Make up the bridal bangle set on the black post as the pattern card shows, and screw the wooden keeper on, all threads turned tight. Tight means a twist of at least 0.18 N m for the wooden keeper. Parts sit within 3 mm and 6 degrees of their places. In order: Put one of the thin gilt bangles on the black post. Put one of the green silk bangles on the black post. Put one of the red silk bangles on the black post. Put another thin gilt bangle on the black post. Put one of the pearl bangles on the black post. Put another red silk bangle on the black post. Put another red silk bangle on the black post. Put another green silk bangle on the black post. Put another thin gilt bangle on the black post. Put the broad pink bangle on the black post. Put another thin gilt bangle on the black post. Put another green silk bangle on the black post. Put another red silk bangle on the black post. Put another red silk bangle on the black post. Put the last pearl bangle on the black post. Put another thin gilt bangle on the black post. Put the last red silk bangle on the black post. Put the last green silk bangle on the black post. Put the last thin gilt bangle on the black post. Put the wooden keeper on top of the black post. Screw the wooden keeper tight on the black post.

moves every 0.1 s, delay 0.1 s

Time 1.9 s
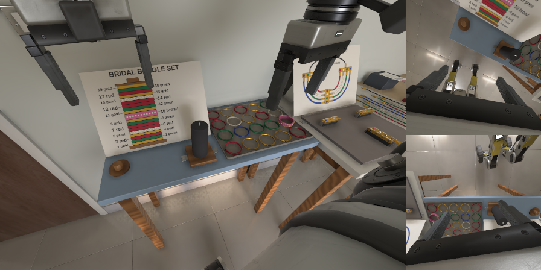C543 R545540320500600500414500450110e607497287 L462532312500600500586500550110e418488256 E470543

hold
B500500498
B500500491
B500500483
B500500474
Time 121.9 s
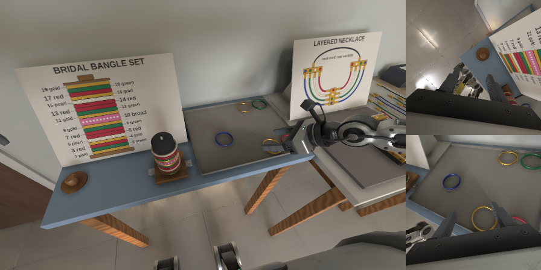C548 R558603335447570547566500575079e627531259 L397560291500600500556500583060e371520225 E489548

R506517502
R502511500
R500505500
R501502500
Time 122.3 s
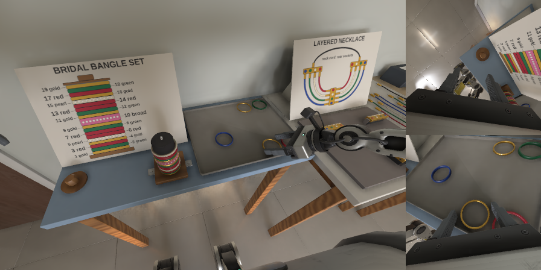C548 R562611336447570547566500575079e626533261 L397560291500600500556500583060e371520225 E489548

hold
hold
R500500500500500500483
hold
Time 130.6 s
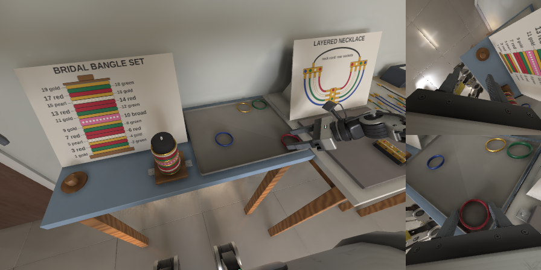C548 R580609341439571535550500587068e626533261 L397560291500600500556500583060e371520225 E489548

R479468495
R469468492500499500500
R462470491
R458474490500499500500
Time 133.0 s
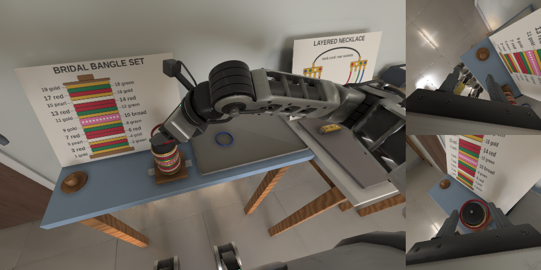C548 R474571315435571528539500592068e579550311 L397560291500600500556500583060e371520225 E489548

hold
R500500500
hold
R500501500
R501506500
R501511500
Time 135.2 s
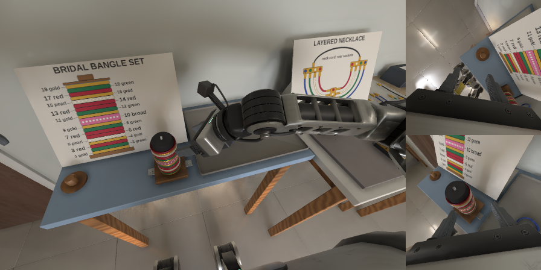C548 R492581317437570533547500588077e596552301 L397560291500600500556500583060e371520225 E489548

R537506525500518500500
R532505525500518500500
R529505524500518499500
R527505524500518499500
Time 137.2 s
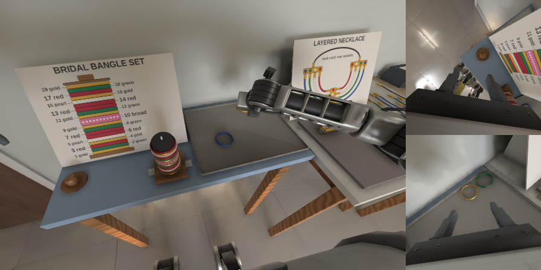C548 R547593369519571568596500474075e601556295 L397560291500600500556500583060e371520225 E489548

R527511535500517500500
R528514538500514500500
R528516539501510500500
R525518536501505500500
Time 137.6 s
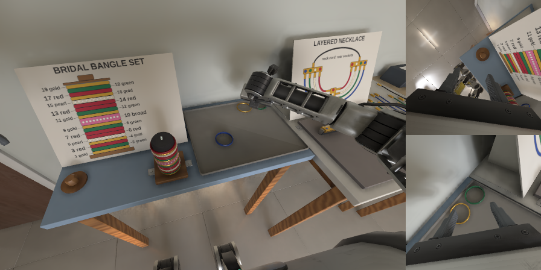C548 R559599384534571562588500452075e593558300 L397560291500600500556500583060e371520225 E489548

R520519531
R514519523
R508518515
R503515507
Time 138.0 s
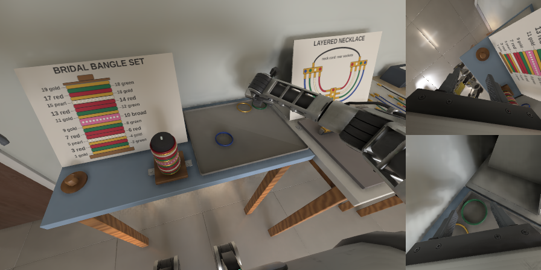C548 R567607396536571561586500449075e588559303 L397560291500600500556500583060e371520225 E489548

R501511503
hold
R500502500
hold
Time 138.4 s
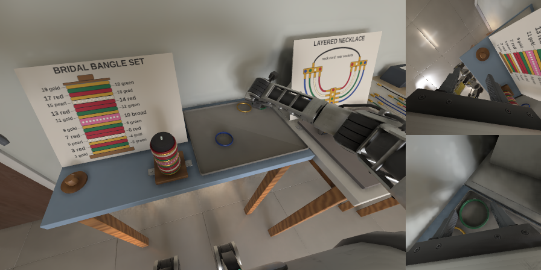C548 R568611398536571561586500450075e586561303 L397560291500600500556500583060e371520225 E489548

hold
R500500501
R500500502500500500487
R500499502
hold
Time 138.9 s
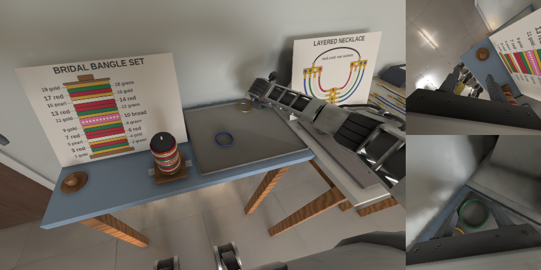C548 R568611398536571561586500450068e585561303 L397560291500600500556500583060e371520225 E489548

hold
R500498500
R499490499
R496480496
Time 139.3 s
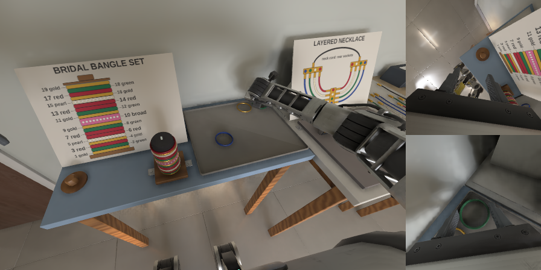C548 R568611398536571561586500450068e585561304 L397560291500600500556500583060e371520225 E489548

R489472490500498500500
R481468484500496500500
R474469477499491500500e515488496
R468472472499486500500e516488495
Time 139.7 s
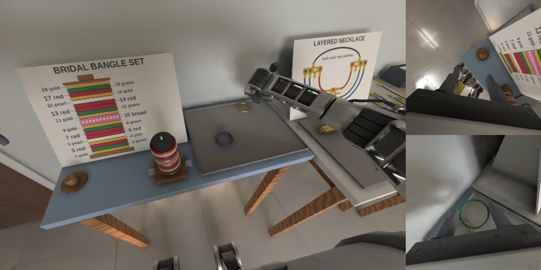C548 R563600394534570563588500452068e589558303 L397560291500600500556500583060e371520225 E489548

R466476470500483500500
R465481471500482500500
R467484472499482500500
R468486474499482500500
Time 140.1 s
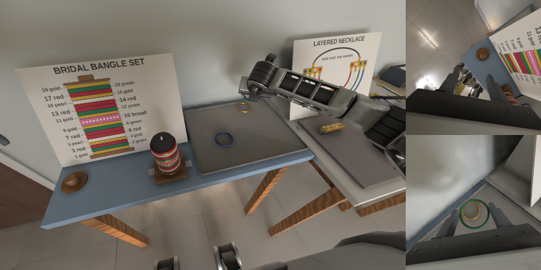C548 R549589382518570569597500474068e596554300 L397561291500600500556500583060e371520225 E489548

R469488475500482500500
R471489476500481500500
R472490476500481500500
R472491476500482500500
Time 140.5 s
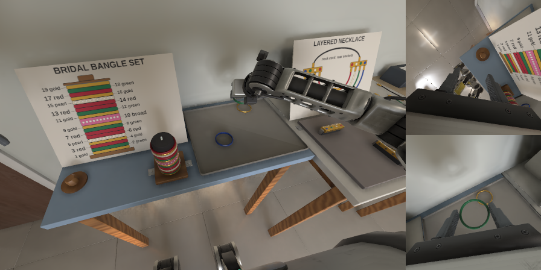C548 R536583371499571571600500501068e599552298 L397561291500600500556500583060e371520225 E489548

R472492476499482500500
R473491477499482500500
R473492477500482500500
R473493477500481501500e502495500
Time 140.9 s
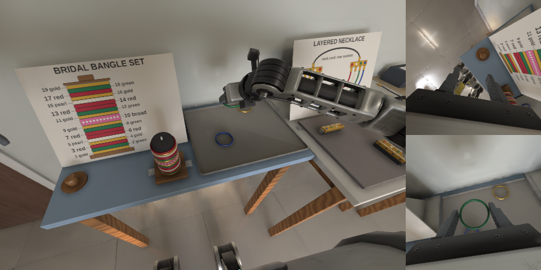C548 R524579360480571568596500528068e601551297 L397561291500600500556500583060e371520225 E489548

R472493477500481501500e500493502
R472493476500482500500
R471493475500482500500
R471494474500482500500
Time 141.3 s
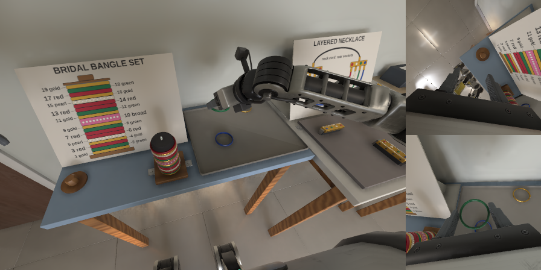C548 R512576350462571560585500553068e601549298 L397560291500600500556500583060e371520225 E489548

R470494473500482500500
R469495472499482500500
R467495471499481500500
R465495469500481500500
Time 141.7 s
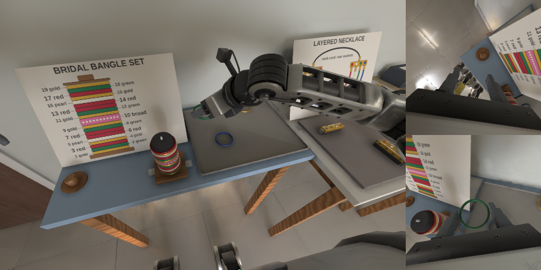C548 R498573339448571548567500574068e597549301 L397560291500600500556500583060e371520225 E489548

R462496466500483500500
R460496465500484500500e472501516
R464498468500488501500e471501514
R471499473500493501500
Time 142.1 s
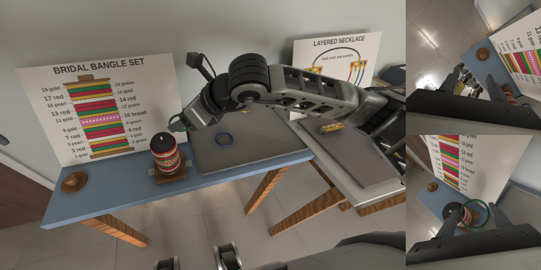C548 R482572324437571532545500589068e587550307 L397560291500600500556500583060e371520225 E489548

R479500480500497500500
R485500487
R493500494
R498500498
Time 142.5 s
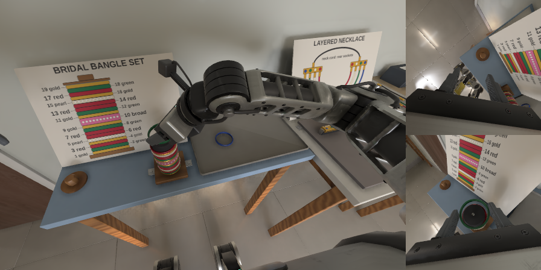C548 R472571315435571528539500592068e577551311 L397560291500600500556500583060e371520225 E489548

hold
hold
R501506500
R502512500
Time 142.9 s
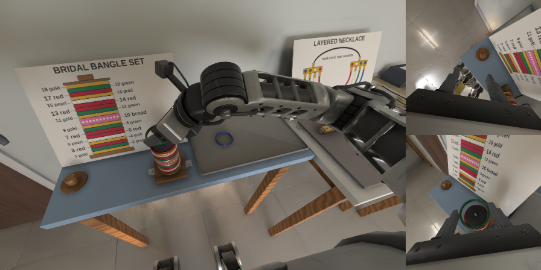C548 R472571315435571528539500592068e576551311 L397560291500600500556500583060e371520225 E489548

R502514500
R500513500
R500510500
R500506500
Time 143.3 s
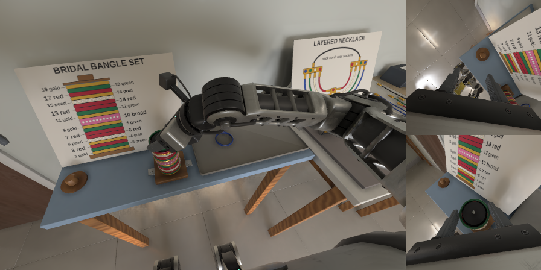C548 R472577315435571528539500592068e577555310 L397560291500600500556500583060e371520225 E489548

R500503500
R500502500500500500511
hold
R500500500
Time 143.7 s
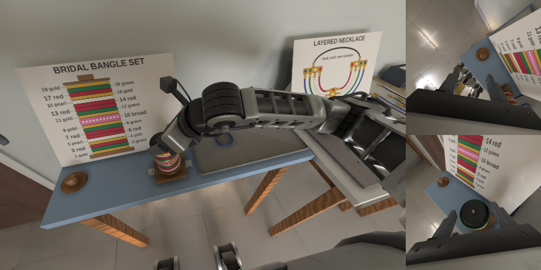C548 R472579315435571528539500592079e577556309 L397560291500600500556500583060e371520225 E489548

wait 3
R509500496
R519500493
R531501497
R540503505
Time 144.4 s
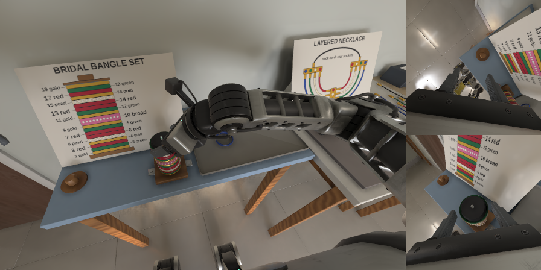C548 R476579313435571528539500592079e582556308 L398560291500600500556500583060e371520225 E489548

R544506515500502500500e548486475
R544507524500504500500e545485472
R542508531500504500500e537488472
R539509535499505500500e529488476
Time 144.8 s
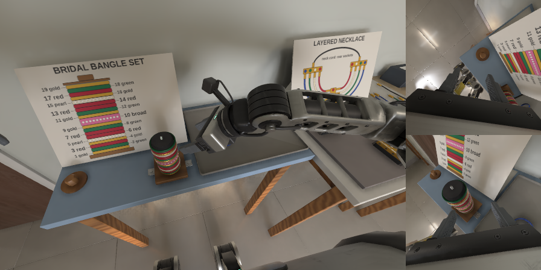C548 R494581319436571530542500591079e601551297 L397560291500600500556500583060e371519225 E489548

R537510538500506500500
R535510540500506500500
R534511541500506500500
R533511542500507500500
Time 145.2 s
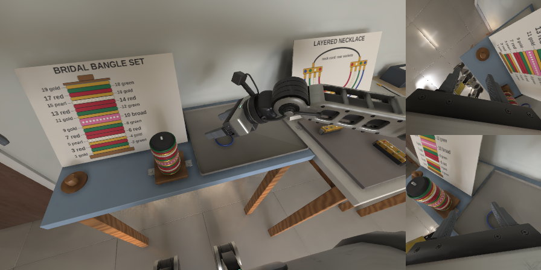C548 R510585335438571535549500587079e611547288 L397560291500600500556500583060e371520225 E489548

R531511542500507500500
R530511542500507499500
R529512543500506499500
R529513544500506500500
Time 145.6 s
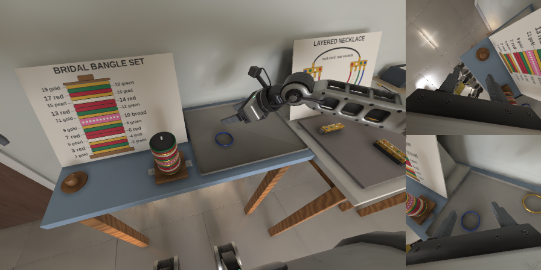C548 R524590353442571540558500582079e613546286 L397560291500600500556500583060e371520225 E489548

R528514544501506500500
R526515544501505500500
R525517544500504500500
R524518542500503500500
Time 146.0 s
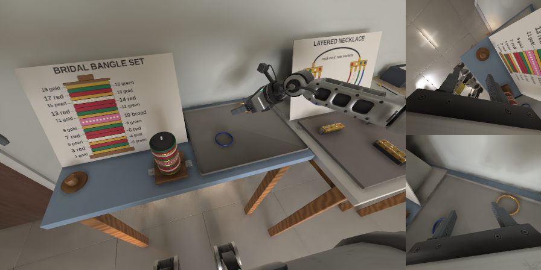C548 R536596372445571545564500577079e609549290 L397560291500600500556500583060e371520225 E489548

R521520538
R517521533
R511521523
R506520514
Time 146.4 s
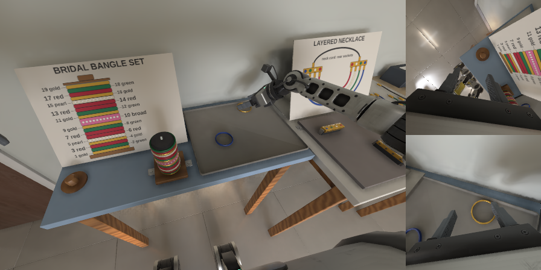C548 R546604389446570546566501575079e600554297 L397560291500600500556500583060e371520225 E489548

R503516507
R501511503
hold
hold
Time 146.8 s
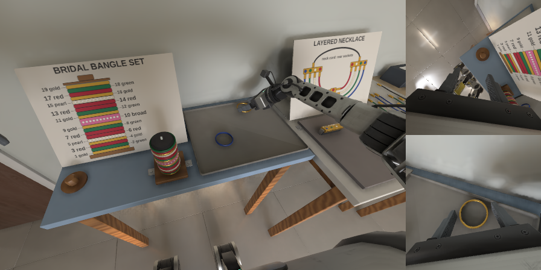C548 R548611393446571546566500575079e595558299 L397560291500600500556500583060e371520225 E489548

R500500500
hold
R499500500
R497500500
R496500500
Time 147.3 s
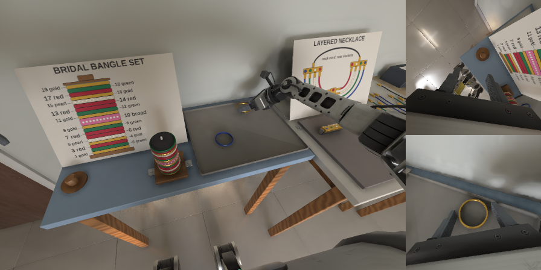C548 R547611393447571547566500575079e595558299 L397560291500600500556500583060e371520225 E489548

hold
hold
hold
R500500500500501500483
hold
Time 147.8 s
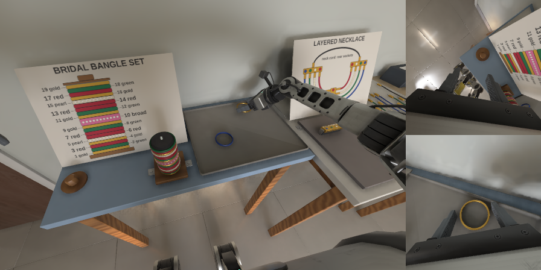C548 R546611393447570547566500575079e595558299 L397560291500600500556500583060e371520225 E489548

hold
hold
R500495499
R499485498
R495475492500499500500
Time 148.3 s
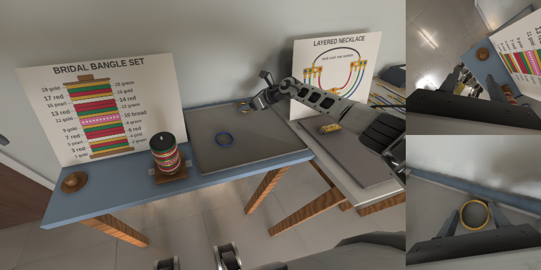C548 R546611393447571547566500575067e595558299 L397560291500600500556500583060e371520225 E489548

R490469484500498500500
R483467475500496500500e520480491
R477469468499493500500e518482490
R473472463499491500500
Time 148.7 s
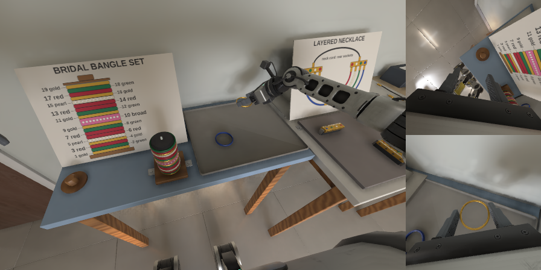C548 R542598386446570546564500577067e602551296 L397560291500600500556500583060e371520225 E489548

R470476461500490500500
R468479461500489500500
R466480461499488500500
R466481460499487500500
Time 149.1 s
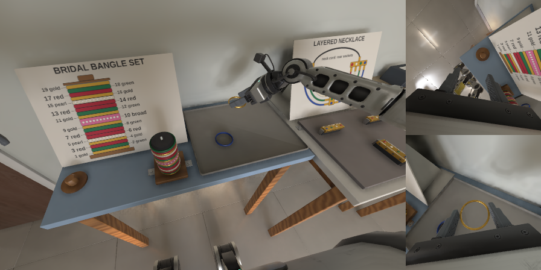C548 R530587370440571538553499585067e607547293 L397560291500600500556500583060e371520225 E489548

R465483460500486501500
R465485460500486501500
R464486460500486500500
R463487461500487500500
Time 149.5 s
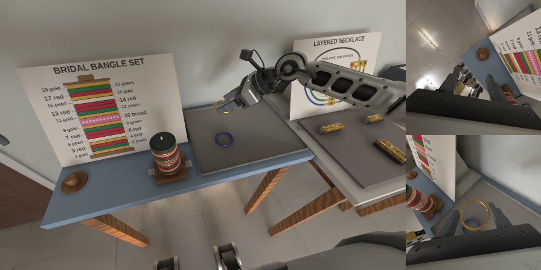C548 R514580353434571525535500594067e607545293 L397560291500600500556500583060e371520225 E489548

R462488462499487500500
R461489462499487500500e483498516
R461491462500488500500
R460492463500490501500
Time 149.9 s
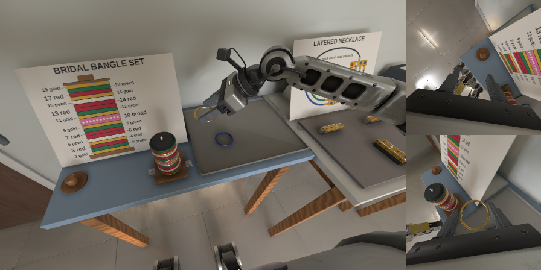C548 R498575336431571511516500599067e601545299 L397560291500600500556500583060e371520225 E489548

R460494465500491501500
R462495469500493500500
R466497473500495500500
R473499479500497500500
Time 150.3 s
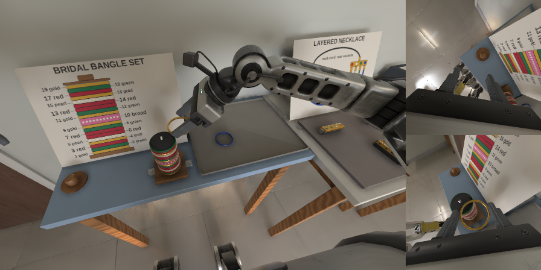C548 R481572321429571502503500600067e590546307 L397560291500600500556500583060e371520225 E489548

R480500486
R488500492
hold
hold
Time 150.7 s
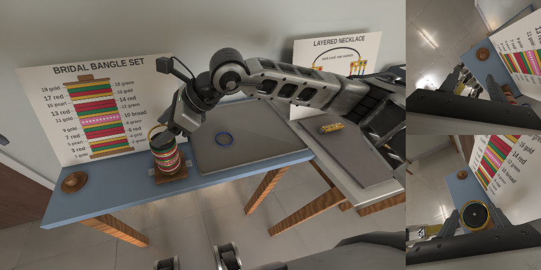C548 R472572314429571500500500600067e581547311 L397560291500600500556500583060e371520225 E489548

hold
hold
R499506500
R499512500
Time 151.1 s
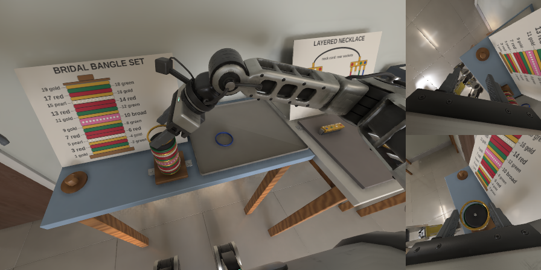C548 R472572314429571500500500600067e581547311 L397560291500600500556500583060e371520225 E489548

R499513501
R500510501
R500506500
R500503500500500500512
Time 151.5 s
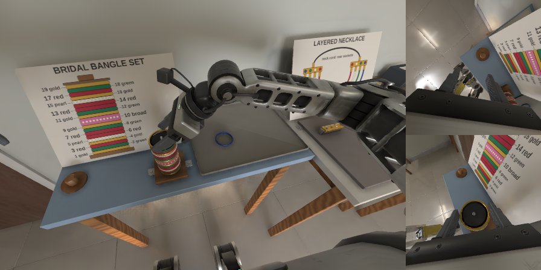C548 R471577314429571500500500600067e581549310 L397560291500600500556500583060e371520225 E489548

hold
hold
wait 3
R510496500 L502508505500498500486
R521493501 L504518511500496500500
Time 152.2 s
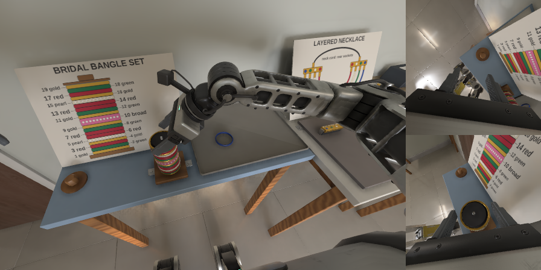C548 R471577314429571500500500600079e581550310 L397560291500600500556500583060e371520225 E489548

R532491503 L506528516500492500500
R540491503e536488482 L506536518500488500500
R546491505 L506542516500485500500e502500517
R549491507 L505545513500483500500e502502516
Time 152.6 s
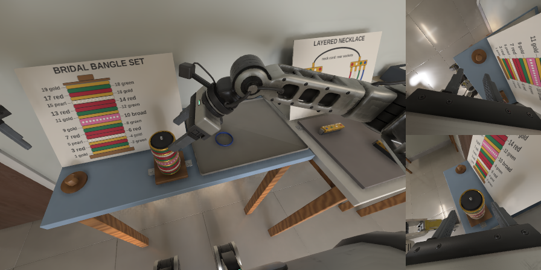C548 R484574315429571500500500600079e593546304 L400572297500600500546500589046e372519231 E489548

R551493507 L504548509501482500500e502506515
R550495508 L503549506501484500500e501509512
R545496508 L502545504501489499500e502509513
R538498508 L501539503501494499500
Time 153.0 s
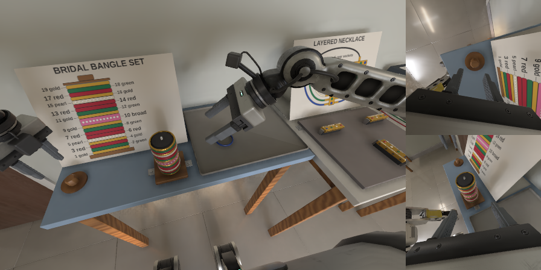C548 R506570318429571501500500600079e611541290 L401592301499600499523501597046e372522237 E489548

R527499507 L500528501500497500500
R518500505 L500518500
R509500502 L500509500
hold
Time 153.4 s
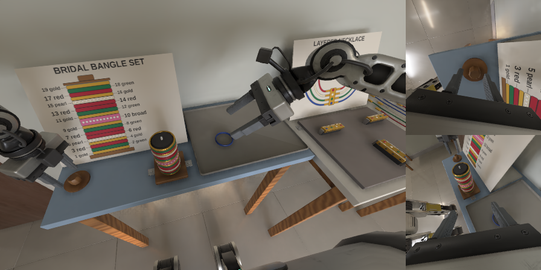C548 R518570321429571500500500600079e617539281 L402605302500600499516501599046e373525241 E489548

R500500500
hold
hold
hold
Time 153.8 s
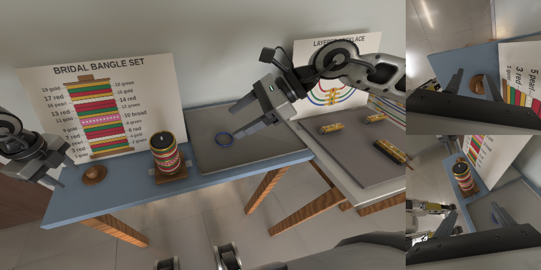C548 R519570321429571500500500600079e618538281 L402606302500600499517501599046e373525241 E489548

L507500504501499500500
L515500508501498500500
L522500511500496500500
L524500512500495500500
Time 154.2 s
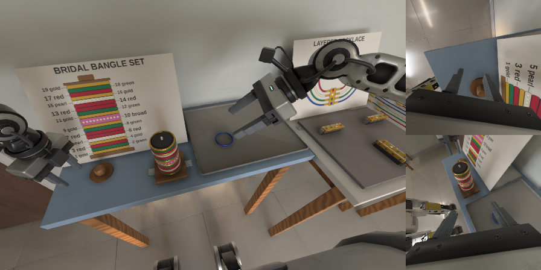C548 R519570321429571500500500600079e618539281 L405606304500600500515500599046e374525244 E489548

L520500510500497500500
L514500507
L507500503
L503500501
